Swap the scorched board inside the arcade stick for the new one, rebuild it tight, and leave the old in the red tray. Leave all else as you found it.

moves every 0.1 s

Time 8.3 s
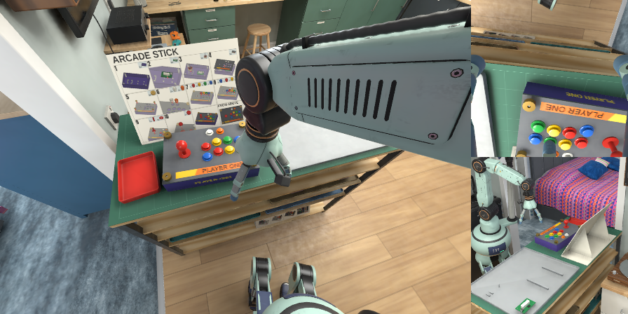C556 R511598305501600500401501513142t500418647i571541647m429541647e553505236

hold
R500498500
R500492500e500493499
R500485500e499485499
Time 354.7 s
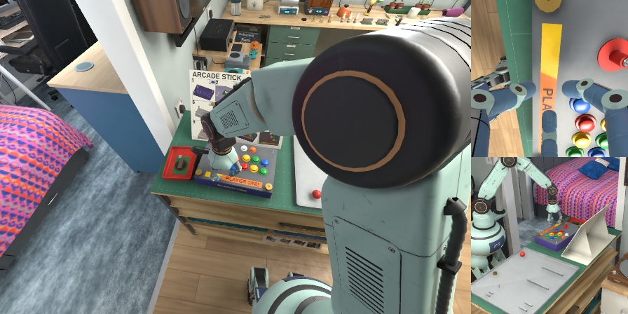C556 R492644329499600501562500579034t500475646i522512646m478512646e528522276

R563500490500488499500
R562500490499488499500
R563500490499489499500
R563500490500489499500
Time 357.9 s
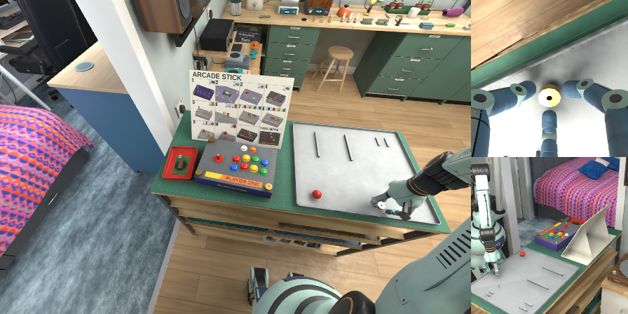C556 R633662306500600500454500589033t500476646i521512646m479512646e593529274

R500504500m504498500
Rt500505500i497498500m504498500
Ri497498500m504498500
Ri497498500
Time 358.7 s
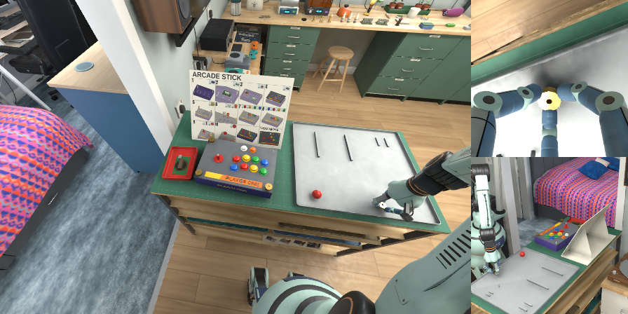C556 R633660306500600500446501584020t500482646i516509646m485509646e592529274

R490475505500477500500
R480471511500470500500t500507497i491495496m509494495
R465478520500467500500t500508497i491494495m510493495
R453488526500466500500t500509496i489494494m512492494
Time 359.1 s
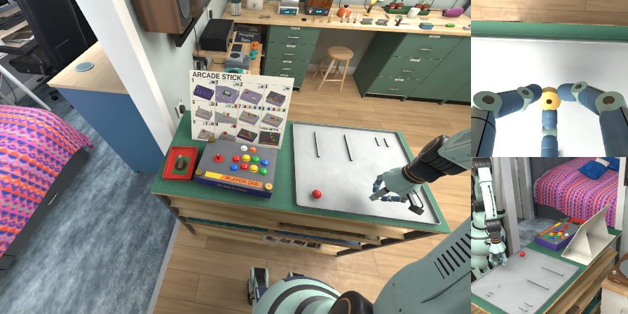C556 R621650312501600500415501553020t500482646i516509645m484509646e584523271

R448493529499466500500t500508496i490495495m510493495
R447494530499466501500t500510496i489494495m512493494
R448494530500467501500t500511495i488493494m513492493
R449494529501467501500i487492493m514491492
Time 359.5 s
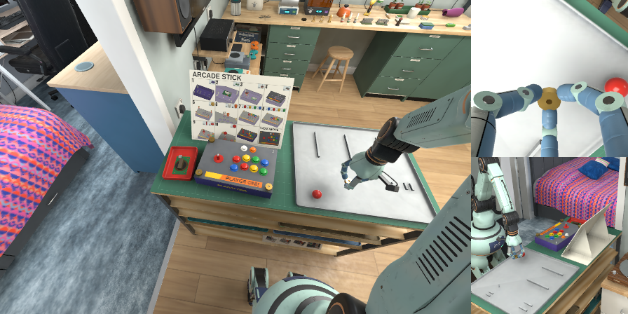C556 R599648325501600499400501505020t500483646i515509645m484509646e572520274

R447494530501467501500
R448494530500467501500
R448494529500467501500
R448494529500467501500
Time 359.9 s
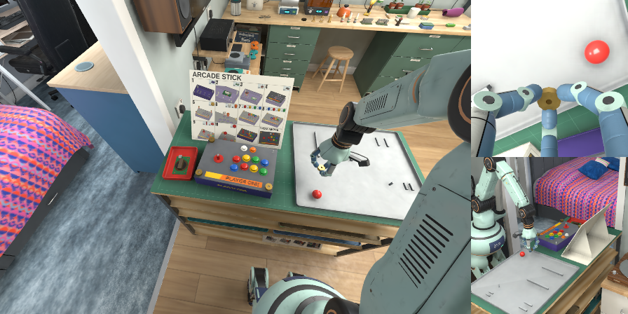C556 R576645337501600500410501456020t500482646i515509645m484509646e563521278

R447494529500466501500
R447494530500467501500
R448494530501467501500
R449494529501467501500
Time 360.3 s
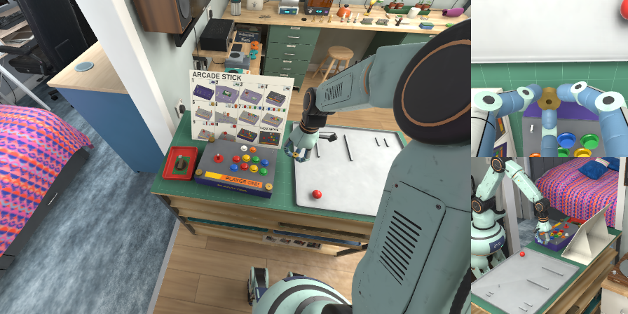C556 R553642350501600500443500418020t500482646i515509645m484509646e554524283

R455495525500466501500
R464496520500468501500
R475497514501474501500
R484498509501482501500
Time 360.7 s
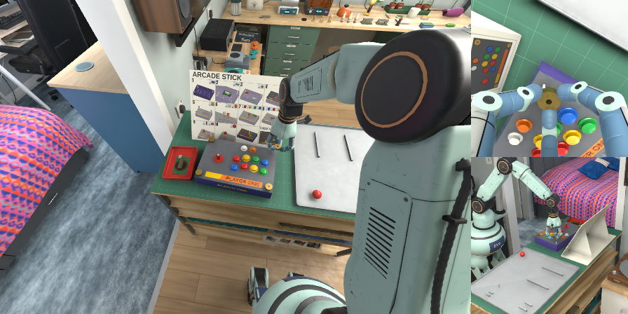C556 R539641358501600500483500401020t500482646i515509645m484509646e547527288

R492499505500491500500
R498500502500497500500t500508496i492495496m509493495
hold
hold
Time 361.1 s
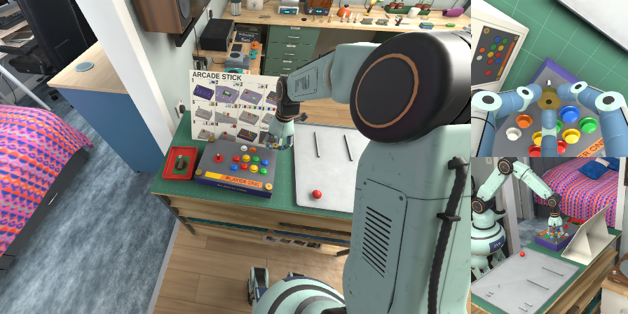C556 R538641359501600500488500401020t500482646i515509645m484509646e546528289

hold
R500502500
R499504500
R499506499
